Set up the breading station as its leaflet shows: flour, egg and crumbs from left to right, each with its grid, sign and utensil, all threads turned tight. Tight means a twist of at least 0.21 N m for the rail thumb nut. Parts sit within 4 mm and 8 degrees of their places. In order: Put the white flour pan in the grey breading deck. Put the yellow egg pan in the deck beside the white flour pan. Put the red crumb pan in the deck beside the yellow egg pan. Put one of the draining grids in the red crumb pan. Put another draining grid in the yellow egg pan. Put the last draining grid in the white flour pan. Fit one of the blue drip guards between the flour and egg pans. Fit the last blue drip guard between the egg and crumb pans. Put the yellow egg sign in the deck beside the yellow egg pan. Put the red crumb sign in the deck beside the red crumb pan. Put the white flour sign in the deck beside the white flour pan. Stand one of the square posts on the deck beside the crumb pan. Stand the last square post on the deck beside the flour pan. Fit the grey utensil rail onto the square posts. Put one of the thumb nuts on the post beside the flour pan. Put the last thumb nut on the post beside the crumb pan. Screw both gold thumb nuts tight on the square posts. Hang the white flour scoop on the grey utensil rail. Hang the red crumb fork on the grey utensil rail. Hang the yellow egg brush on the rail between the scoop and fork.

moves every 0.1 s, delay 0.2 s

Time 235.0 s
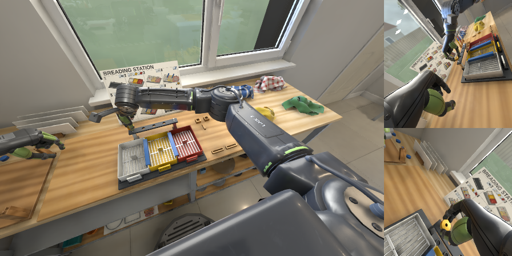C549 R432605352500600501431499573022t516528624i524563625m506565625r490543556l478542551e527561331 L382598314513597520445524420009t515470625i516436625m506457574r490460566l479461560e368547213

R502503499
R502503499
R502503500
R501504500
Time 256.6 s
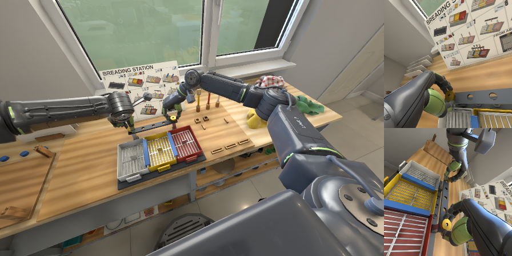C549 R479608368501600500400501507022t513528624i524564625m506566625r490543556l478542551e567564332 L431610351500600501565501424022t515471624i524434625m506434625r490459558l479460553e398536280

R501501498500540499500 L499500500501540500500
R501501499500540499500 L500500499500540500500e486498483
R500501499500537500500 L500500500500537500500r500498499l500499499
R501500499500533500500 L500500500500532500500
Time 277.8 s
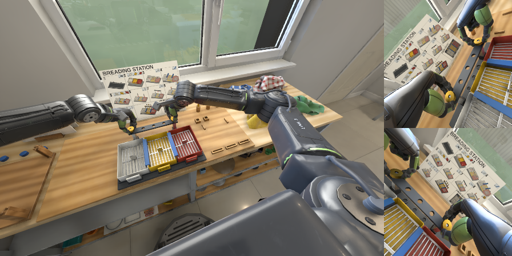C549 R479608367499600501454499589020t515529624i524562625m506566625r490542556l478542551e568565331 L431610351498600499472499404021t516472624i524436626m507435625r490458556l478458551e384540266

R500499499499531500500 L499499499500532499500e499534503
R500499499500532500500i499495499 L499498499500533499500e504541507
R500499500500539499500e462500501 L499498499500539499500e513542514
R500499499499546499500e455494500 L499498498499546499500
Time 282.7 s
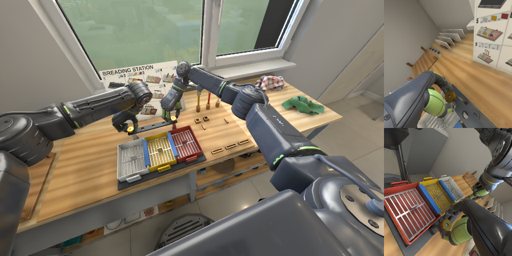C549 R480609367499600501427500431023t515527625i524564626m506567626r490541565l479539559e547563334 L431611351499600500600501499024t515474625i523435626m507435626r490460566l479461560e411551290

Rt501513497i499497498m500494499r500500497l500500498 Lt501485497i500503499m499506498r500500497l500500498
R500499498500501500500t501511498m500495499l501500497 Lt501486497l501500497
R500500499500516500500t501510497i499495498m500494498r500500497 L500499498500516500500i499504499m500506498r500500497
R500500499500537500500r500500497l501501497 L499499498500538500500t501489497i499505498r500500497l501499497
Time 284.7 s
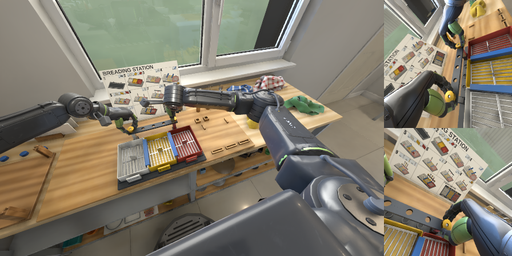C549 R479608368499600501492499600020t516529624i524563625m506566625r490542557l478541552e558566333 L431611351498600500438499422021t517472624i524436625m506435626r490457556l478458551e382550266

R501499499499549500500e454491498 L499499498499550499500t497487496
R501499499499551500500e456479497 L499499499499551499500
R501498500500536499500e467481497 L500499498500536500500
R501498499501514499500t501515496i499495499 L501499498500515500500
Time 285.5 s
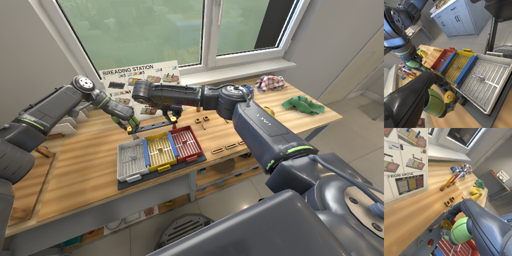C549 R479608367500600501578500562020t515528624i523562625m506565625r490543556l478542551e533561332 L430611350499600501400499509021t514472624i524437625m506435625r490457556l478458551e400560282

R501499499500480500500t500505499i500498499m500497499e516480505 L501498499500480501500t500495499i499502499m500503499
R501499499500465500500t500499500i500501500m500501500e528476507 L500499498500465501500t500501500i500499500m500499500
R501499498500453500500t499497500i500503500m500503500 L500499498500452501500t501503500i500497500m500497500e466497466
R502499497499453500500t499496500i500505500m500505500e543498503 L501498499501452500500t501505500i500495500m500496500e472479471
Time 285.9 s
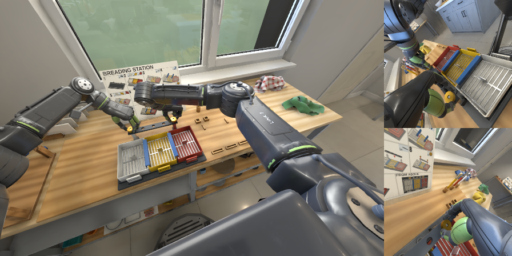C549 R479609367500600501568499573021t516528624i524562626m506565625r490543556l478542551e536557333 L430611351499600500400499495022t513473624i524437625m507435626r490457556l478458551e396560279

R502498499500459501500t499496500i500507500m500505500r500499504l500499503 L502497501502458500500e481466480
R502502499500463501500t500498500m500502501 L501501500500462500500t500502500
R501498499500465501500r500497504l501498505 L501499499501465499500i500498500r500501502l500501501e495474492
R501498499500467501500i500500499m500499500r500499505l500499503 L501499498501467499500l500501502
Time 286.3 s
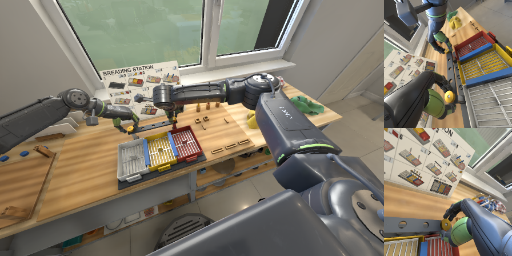C549 R479609368500600500509500600031t515524625i524569626m506570625r490542557l478542552e553553335 L430611351498600500425498434031t514477624i524432625m507430626r490457556l478458551e384552268

R501498499501469501500i500499500r500499505l500500503 L501498499501468500500
R501499499501469501500i500499500r500500504l500500502 L502499499500468500500r500500502e508481507
R501499500500466501500 L501499500500465500500t501500500r500501504l500500502
R501499500500463500500r500500501l501500501 L500499500501462500500r500501504l501502505
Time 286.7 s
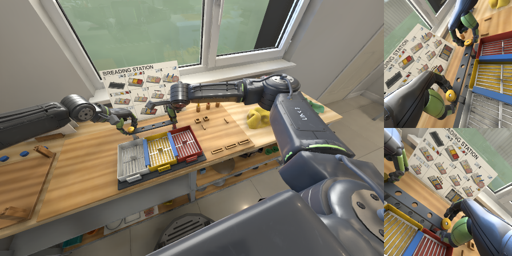C549 R479609367500600500460500592033t515523625i524571625m506570625r490540563l478540556e566553333 L430611351499600500466500406032t514477624i524430625m507430626r490458558l478459552e383542265

R501498500501462500500r500500501l501500501 L501498500501461500500t501499500r500501504
R500498500501462501500 L501499499501461500500r500501504l500500503
R501499500500463501500l500499501 L501499499500462501500i500499500r500500502l500500502
R501499500501463500500 L501499499500462500500r500500502e525500525
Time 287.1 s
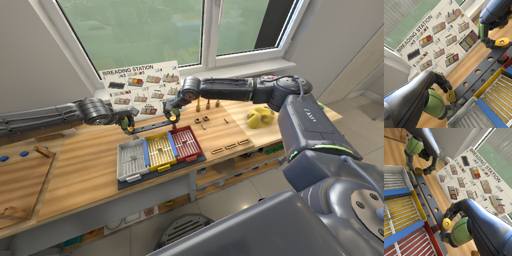C549 R479609367500600500418500557033t515523625i524570625m506570625r490540566l479540558e572554332 L430611351499600500519500402032t515477624i524430625m507430626r490459562l478461557e387539270

R500499499501460500500e481521503 L501499499500460500500l501500501
R499499499501457500500e471533502 L501499499500456500500l501500501
R500501499501453500500e459530502 L501500498500453500500r500500501
R501500499501448499500 L501500498500448500500
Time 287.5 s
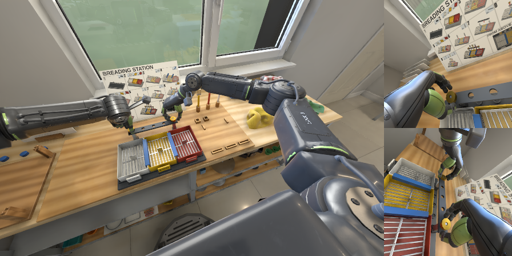C549 R479608368500600501400500503033t515523625i524570625m506570625r490540566l478539559e569559332 L430611351499600501570501429032t515477624i524429625m507430626r490460565l478461559e397539280

R500499498501452499500 L502500498499452500500
R499497498501473500500 L501500497499473500500
R500498498501492499500 L500499497
R501498498
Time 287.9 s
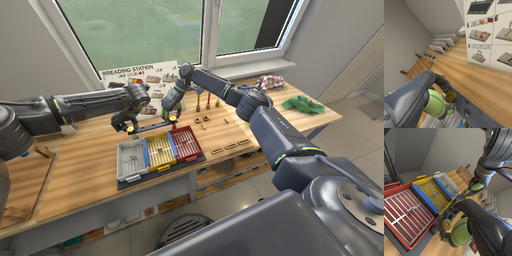C549 R479609367499600500423499436033t515523625i524570625m506570625r490540566l478539559e549565333 L431611351498600501600502493032t515477624i524429625m507430626r490460566l479461559e412544289

hold
hold
hold
R499500499
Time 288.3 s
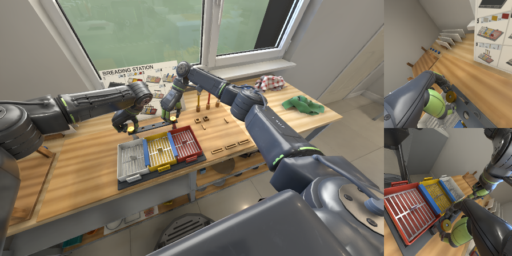C549 R479609367499600501428500431033t515523625i524570625m506570625r490540566l478539559e547565334 L431611351498600500600502499032t515477624i524429625m507430626r490460566l479461559e413544290

R499500499
hold
hold
Rt500504500i500496500m500496500 L500499499t500496500i500503500m500505499
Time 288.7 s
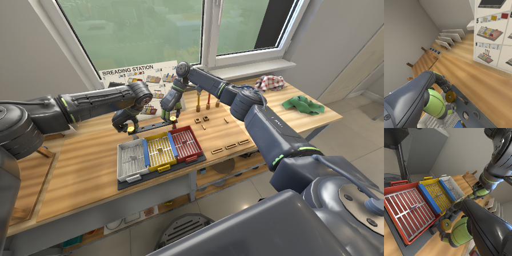C549 R479609367499600501427500431033t515523625i524570625m506570625r490540566l478539559e546565333 L431611351498600500600502499032t515477624i524429625m507430626r490460566l479461559e413544290

Rt500506500i500495500m500495500 Lt500495500i500504500m500506499
Ri500495500m500495500 Lt500495500i500504500m500506500
Rt500505500i500495500 Lt500500499i500504500m500502500
Rt500500499i500494500m500500499 Li500504500m500499500
Rt500503499i500499499m500498499 Li500505500
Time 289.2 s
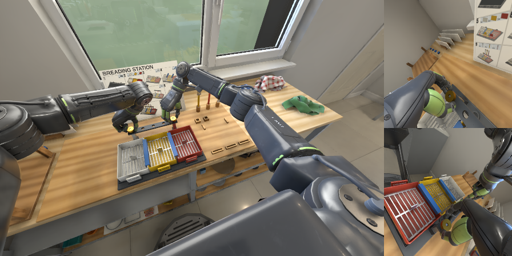C549 R479609367499600501427500431025t515527625i524566626m506567626r490540566l478539559e546565333 L431611351498600500600502499025t515474625i524433625m507434626r490460566l479461559e413544290

Rt501509498i499497499m500495499r500500498l501500499 Lt500497500i499500500m500502500
Rt501511498m500495499r500500497l501500497 Lt501492499i499501499m499505499r500500498l500500499
R500499498500502500500t501511498i499496499r500500497 L500499499500501500500t501488498i499503499m499506498r500500497l500500497
R500498498500518500500m500494498r500500497l501500497 L500499499500518500500t501490498r500500497e490492494
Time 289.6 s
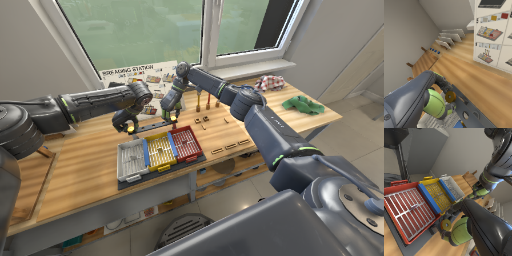C549 R479609367499600501427500431023t515527624i524564625m506566625r490540566l479539559e546565333 L431611351498600500600502499025t515475624i524436626m507434626r490460566l479461559e413544290

R500498499500539500500i499495498r500500497 L499498499500539500500i500505499m500506498r500500497l501499497
R501498498499548501500t501511497r500500497l500501498 L499498498500548500500r500500497
R500498498499548501500t501512496i499494498m500493497r500500497l500500498 L499499498500547500500t500489497i499506498r500500497l501499498e467492476
R499498498499546501500t501514496m500492497l500500498 L499499499499545499500t499487497r500500497l500500498
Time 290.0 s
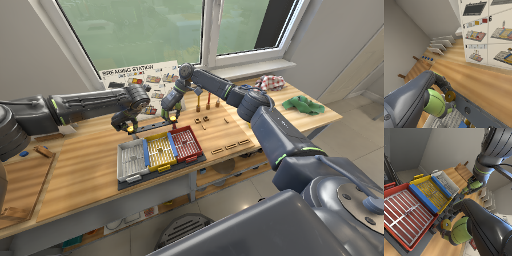C549 R479609367500600501411501455022t515528625i524564625m506566626r490540562l479539555e556567333 L431611351498600500596502471023t516473624i524435625m506436625r490460563l479460556e407541287

R499498498500544501500r500501497l500501498 L498498499499544499500t499486496i499506498m500506497l500500498
R499498498500543501500 L498499499500543500500r500499497l500500498e474498475
R499498498499543501500l500501499 L499499499500543500500l500499498
R500498498499543501500r500501499l500501499 L499498499500543499500i499507498m500506498e481501479
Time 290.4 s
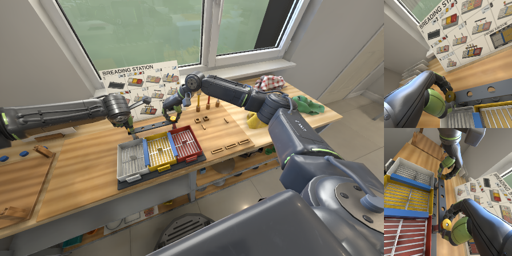C549 R479609367500600500402500522022t515528624i524564625m507566625r490540558l479540553e570567330 L431611351499600499555500416022t516473624i524436625m506436625r490460559l479460553e393539277

R500498499500540500500 L499499499500539499500r499499499l500499499e488497485
R499498499500535500500 L499499499500535499500
R499498499500532500500t502514496r499501499 L499499499499532499500
R500498499499531499500 L499499499499530499500t498487497r500498499
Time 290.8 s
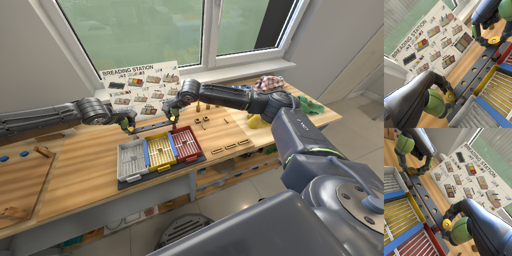C549 R479609368499600501434499575022t515528624i524564625m507566625r490541557l478541551e570566331 L431611351498600500495500400022t516473624i524435625m506436625r490459557l478459551e386538268

R500498499499531499500 L499499499500530499500
R500498499500531499500 L500498499500531499500e497533501
R500498499500532500500 L500498499500532499500e500539505
R500498499499536500500 L500498498500536499500t500489497i499506498m500505498e508542511
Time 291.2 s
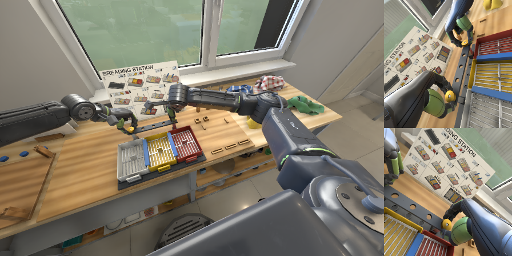C549 R479609368499600500476499597022t515528624i524564625m507566625r490542556l478542551e562567332 L430611351498600500450499413022t515473624i524435625m506436625r490457556l478458551e383542266

R500498500499543500500 L500498498500543500500t500491498i499505499m500504499e519539522
R499499500499548499500e452495498 L499499499499548500500
R500500499499552499500e452484497 L500500498499552500500i499506499
R501498499499543499500e461477497 L501499498500544500500t500490497i499507498m500505498
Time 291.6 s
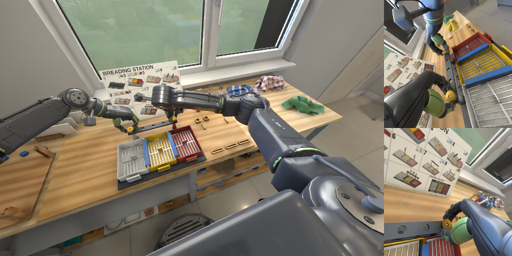C549 R479609368498600501531500595022t515528624i524564625m507566625r490542556l478542551e548568333 L430611351498600500412499452022t514472624i524435625m506436625r490457556l478458551e386559270

R501498499500522499500 L501499498500523500500t500489497i499508498m500506498
R501498498500507500500t501512497i499495499r500501500 L501498498500507500500t500490497i499507498m500505498
Rt501510498i500496499m499494498 Lt500492498i499506499m500504499
hold
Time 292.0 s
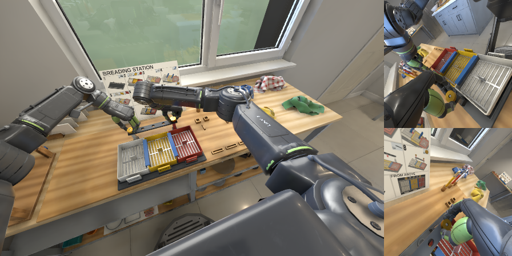C549 R479609368500600501578500563022t515528624i524564625m507566625r490542556l478542551e533562332 L430612350499600500400499508021t514472624i524435625m506437625r490457556l478458551e400560282

hold
Ri499496499
hold
R501498498
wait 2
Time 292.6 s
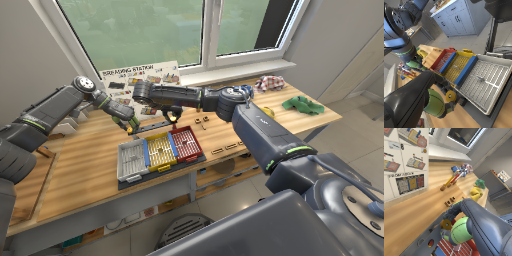C549 R479609368499600500578500562022t515528624i524564625m506566626r490543556l478542551e533562332 L430611350499600500400499509022t514472624i524435626m506436625r490457556l478458551e400560282

R500498499500491500500t501508498i499497499m500495498e506487503 L500498498500491501500t500494499i499505499m500503499
R501498499500480500500t500503499i500499499m500498499e514476506 L500498498500480501500t500498500i500502500m500501500
R502497499500467500500t500499500i500501500m500501500e529477506 L500498498500466501500t500501500i500499500m500499500
R502497498500455500500t500497500i500503500m500503500 L501497499501454501500t501502500i500496500m500497500
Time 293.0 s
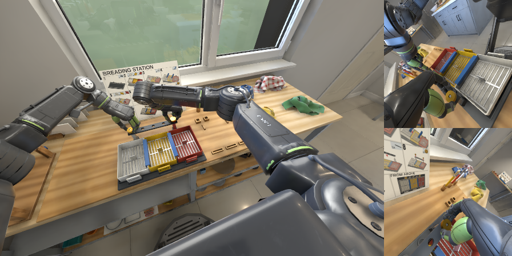C549 R479609367499600500574500567022t515528625i524564625m506566625r490543556l478542551e534560332 L430611350499600500400499503022t514473624i524435626m506436626r490457556l478458551e398560281

R502498497500454500500t499495500i500505500m500505500 L501497499501453500500t501504500i500495500m500496500e471485470
R502500497500459500500 L502500498501459499500e480474480
R501499499500462501500i500502500m500502500 L501499499501462499500t501501500
R501498500500465501500 L501498500501464500500i500498500m500498500e495473492
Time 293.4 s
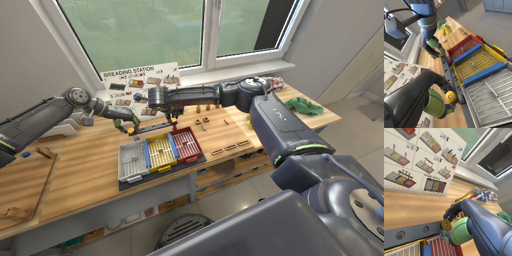C549 R479609367500600500525500597029t516525625i524568625m506569625r490543556l478542551e549555335 L430612351498600500415498447029t514475624i524431626m507432626r490457556l478458551e386558269

R501500499500467501500r500499502l500499501 L501500499500466500500i500499500r500501502l500500503
R501499499501469501500t500501500e525499496 L501499500500468500500i500500499m500499499r500502506l500501503e501489500
R502499499501469501500r500498506l501498505 L502499500501468500500r500501504l501503504e506482505
R501499499500466500500i500501500r500499504l501499504 L501499499501465500500r500503504l501502505
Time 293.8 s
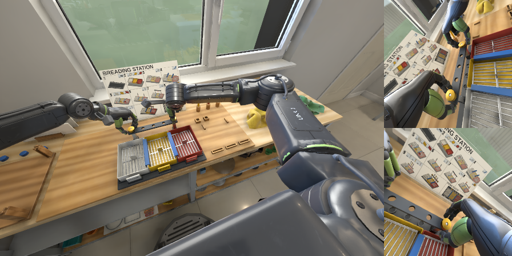C549 R479608367500600500472500596033t515522625i524570625m506571625r490542557l478541551e563554334 L430610351498600500454499411032t515477624i524429626m507430626r490457556l478458552e382544265

R502499500500463500500m501499500 L500498499501462500500r500502504l500500503
R501498500500462501500r500500502l500500502 L501498500501461500500l500500503
R501499500500463501500 L501499500501461500500r500500502
R501499500501464501500r500500502l500500502 L501499499500462500500r500499502e522497523
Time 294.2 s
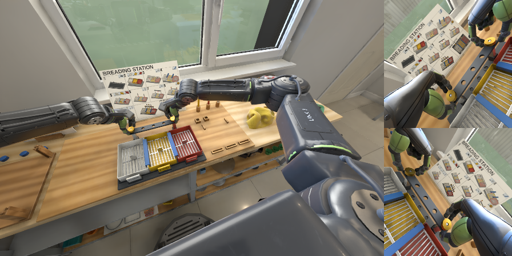C549 R479608367500600500428500569033t515523625i524570625m506571625r490541562l479540556e571553332 L430610351499600500503500400032t515476624i524429625m507430625r490461563l479461557e385540268

R501499500501463500500r500500502 L500499499500462500500
R500499499501460500500r500500502l500500502e481523503 L501499499500460500500l500500501
R499499499501457500500e470532503 L501500498500457500500
R500500499501454500500r500500501l501500501e459528503 L501500498499454500500
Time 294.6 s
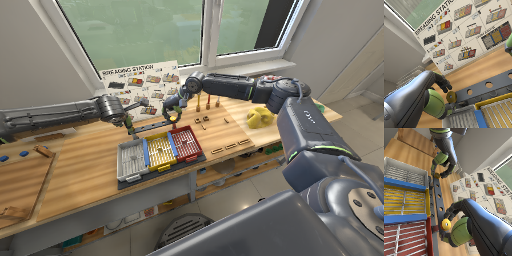C549 R479608367500600500402500521032t515523625i524571625m507570625r490541564l478539558e571556332 L430610351499600501557501418032t515476624i524429625m507430625r490460566l479461559e393539277

R501501499501448499500 L501500499499448500500
R500501498501451499500 L501500498500451500500
R499499498501471500500 L501500497500471500500
R500498497
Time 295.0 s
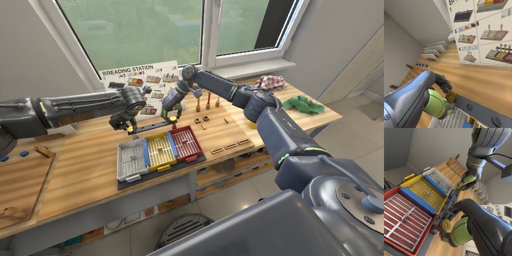C549 R479609367499600500412500452032t515523625i524571625m507570625r490541566l479539559e555567333 L430610351498600501597502474032t515476624i524429625m507430625r490460566l478461560e408542287

hold
hold
R500499500500500499500
L500500500
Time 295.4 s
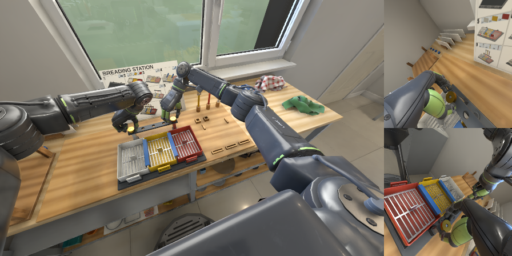C549 R479609366499600500427499431032t515523625i524571625m507570625r490541566l479539559e547565333 L431610351498600500600502500032t515476624i524429625m507430625r490460566l478461560e413545290

R500499499
L499500499
hold
hold
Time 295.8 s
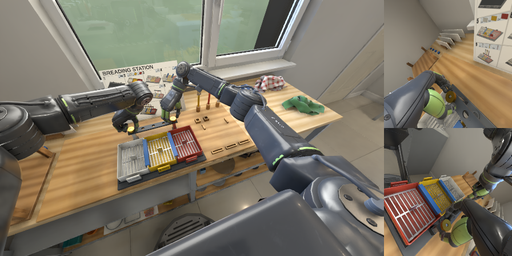C549 R479609367499600500427500431032t515523625i524571625m507570625r490541566l479539559e546565333 L431611351498600500600502500032t515476624i524429625m507430625r490460566l478461560e413545290

Rt500503500i500499500m500497500 L500499499t500498500i500501500m500502500
Rt500506500i500496500m500495500 Lt500495500i500504500m500505500
Rm500495500
Rt500505500i500496500m500497500 Lt500495500i500504500m500505500
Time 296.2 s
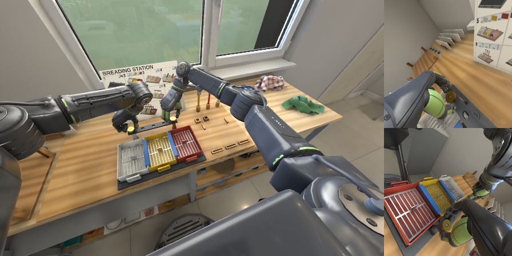C549 R479609367500600500427500431029t515525625i524570625m507568625r490541566l479539559e546565333 L431611351498600500600502500030t515475624i524430625m507431625r490460566l478461560e413545290

Rt500500499i500496500m500500499 Lt500501500i500504500m499500500
Ri500496500 Li500504500m500499500
Ri500496500 Lt501495499i499500500m500502499
Ri500495500 Lt501488497i499501499m500505498r500500498l501500498
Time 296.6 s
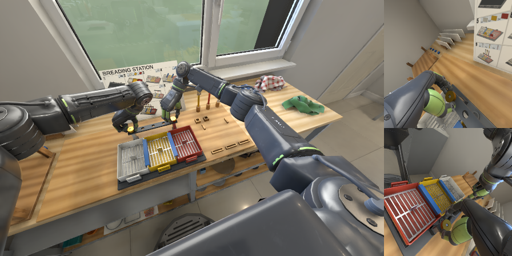C549 R479609367499600500427500431024t515527625i524565625m507567626r490541566l479539559e546565333 L431611351498600500600502500025t514474625i524434625m506434625r490460566l478461560e413545290

Rt500502500i499500500m500499500 Lt501490498m500504499r500500497
Rt500507499i499499499m499497499r500500498l500500498 Li500503499m500504499r500500497l501500497
R500499499500501500500r500500497 Lt501492498i500504499m500505499r500500497
R500499499500516500500t500507499i500497499r500500497l500500497 L500499499500516500500t501490498i500505499r500500497l501500498
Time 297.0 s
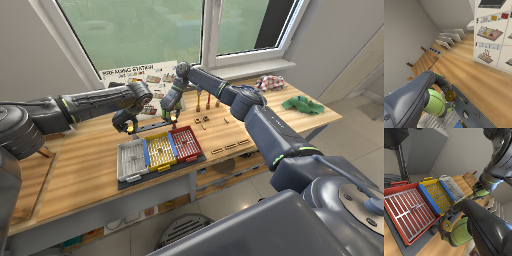C549 R479609367499600500427500431024t515526624i524563626m507567625r490541566l479539559e546565333 L431611351498600500600502500023t515472624i523433625m506434625r490460564l479461558e413545290

R500499499500537500500t500507498m500496499r500500497 L499499499500537500500r500500497l501500498e475488485
R500499498500548501500t501508498i499496499m500495499r500500497l501501498 L499499498500548500500i499505499m500505498r500500497l500500498
R500498498500549501500t502510497i499495498m500494498r500500497l501501498 L499499498499548500500t500488497l500500498
R499499499499546501500t502511497i499494498r500500497l500501498e533496495 L499499499499546500500t500487496i499506498m500506497r500499497l500500498e469494475
